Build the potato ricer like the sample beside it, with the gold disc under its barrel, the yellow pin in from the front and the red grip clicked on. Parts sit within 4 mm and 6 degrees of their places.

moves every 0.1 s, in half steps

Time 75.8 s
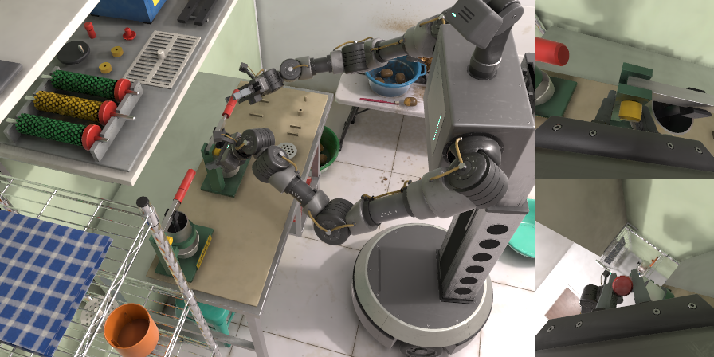C553 R447787543444462427427564523024e554795591 L432803493428565523530500596032e523794429

hold
hold
hold
hold
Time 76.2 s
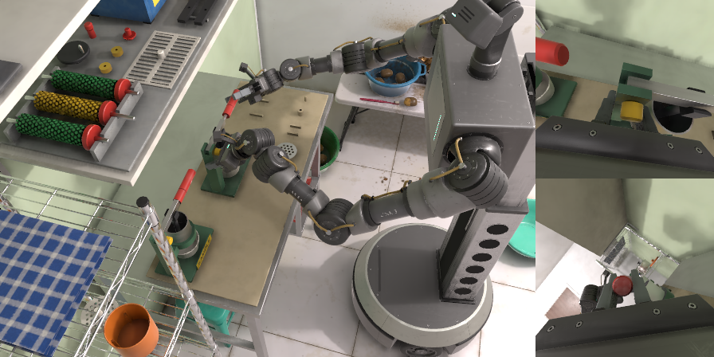C553 R447787543444462427427564523024e554795591 L432803493428565523530500595032e523794429

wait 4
L500498500501500502500
hold
hold
R497498490502500499500
R493498480
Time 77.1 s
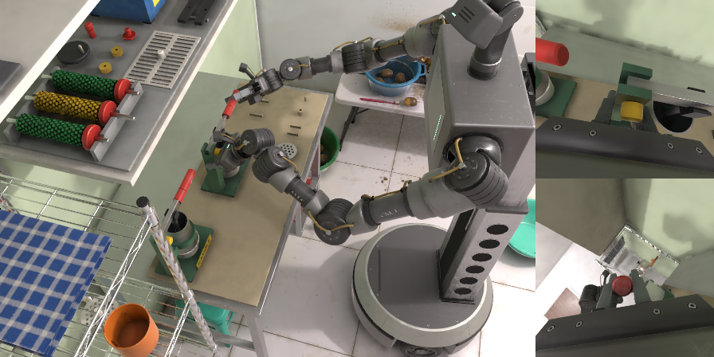C553 R447787542444462426427564523024e553795591 L432803493428565523530500595032e523794429

R491498474
R491500474
R494498477 L501498502
R496498484
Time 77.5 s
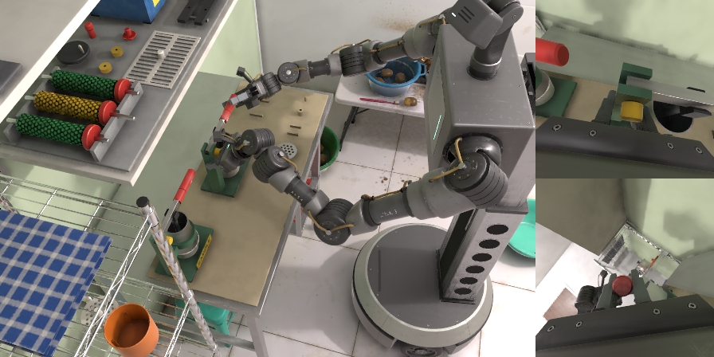C553 R445787537443463427427565523024e552795588 L432803493428565523530500595032e523794429

R495496486 L503498505
R493496480 L503498508
R493494476 L504498509
R492494471500500500500 L504498512
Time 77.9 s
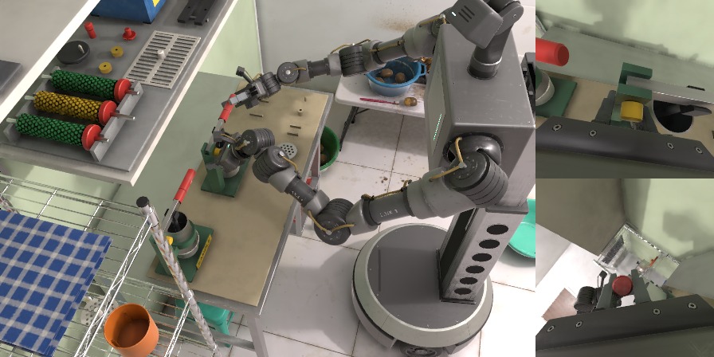C553 R444787538443463427427565524024e551795588 L432803493427565523530500595032e523794429

R493494470 L505498514
hold
R495498479 L504498509
R500500486 L503498508
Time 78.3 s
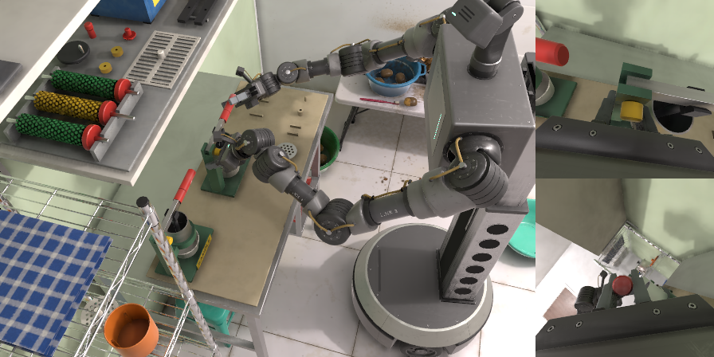C553 R445787537443462427427565523024e551795588 L432803493427565523530500595032e523794429

R503502493 L502498503
R504500499 L501498502
R503500505
R505500507
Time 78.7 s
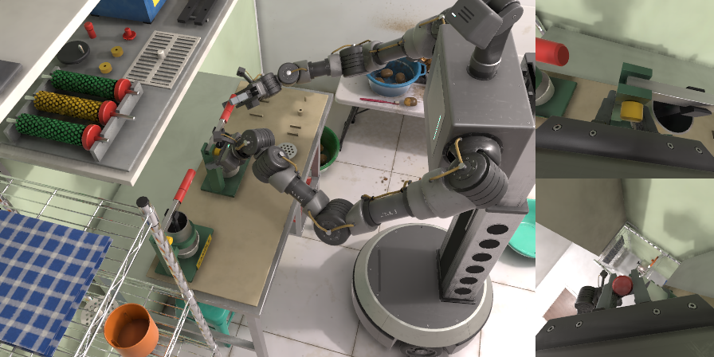C553 R445787537443462427427565523024e552796588 L432803493427565523530500595032e523794429

hold
R502500503
R502500503
hold
R502500503502500499524 L502498499500500500514
hold
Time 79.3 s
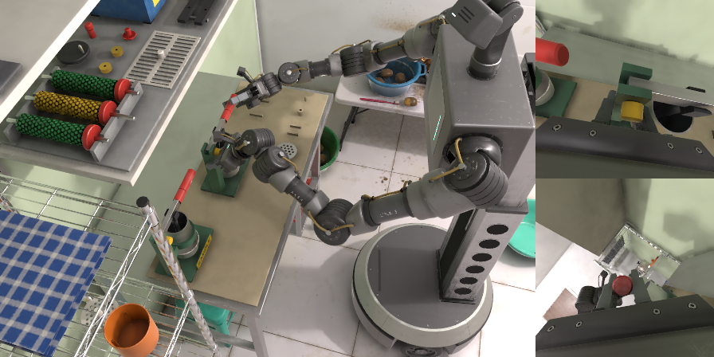C553 R445787538443462427427565523026e552796588 L432803493427565523530500595032e523794429

hold
hold
hold
hold
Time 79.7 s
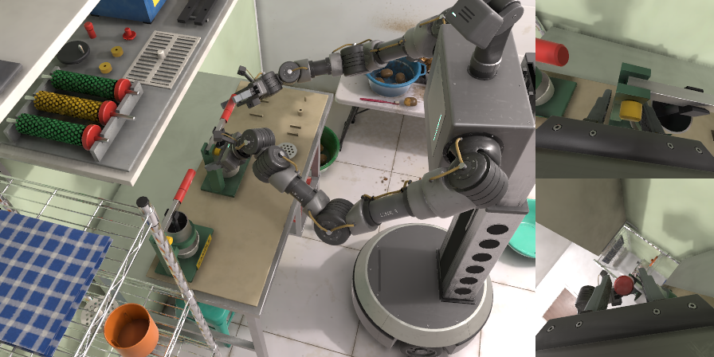C553 R446787538443463427428565524048e552795589 L432803493427565523530500595046e523794429

hold
hold
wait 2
R510508515 L517484493
R522516531 L536468489
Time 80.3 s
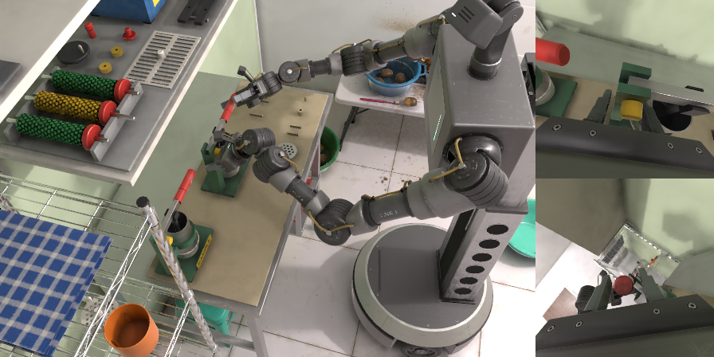C553 R446788539443463427428565524048e553796589 L433802492427565523530500595046e523795429

R533520543 L549456487
R537520545 L554454486
R537524545 L547460486
R533520543 L533472488
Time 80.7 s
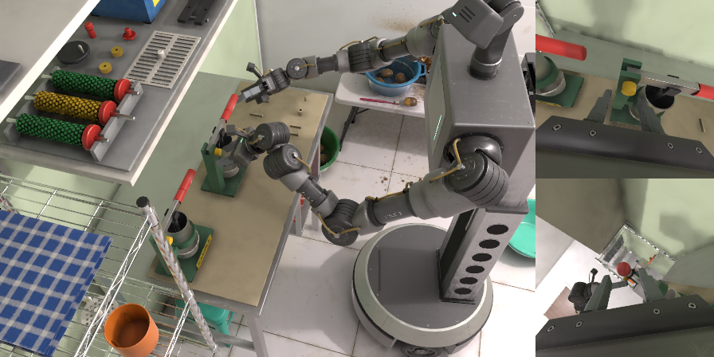C553 R454793549443463427428565524048e560798595 L443793489427565523530500595046e528800432

R527516535 L517484493
R521514526 L505494497
R512508513
hold
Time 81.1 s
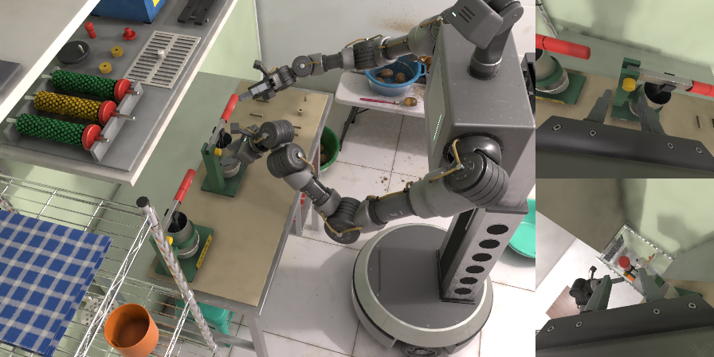C553 R458795554443463427428565524048e564799599 L446791488427565523530500595046e530801434

hold
hold
hold
R500500500
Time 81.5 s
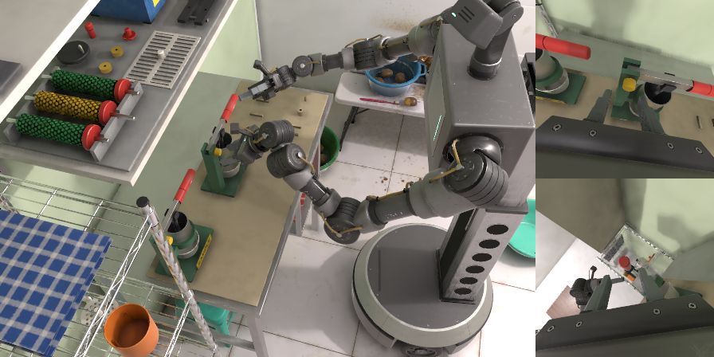C553 R458795554443463427428565524048e564799599 L445791488427565523530500595046e530801434

hold
hold
hold
hold
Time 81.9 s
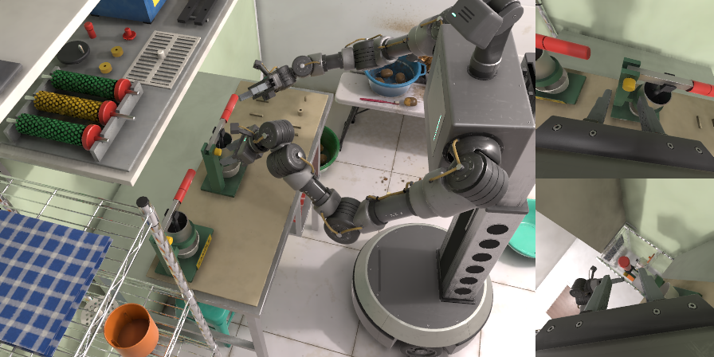C553 R458795554443463427428565524048e564798599 L445791488427565523530500595046e530801434

done
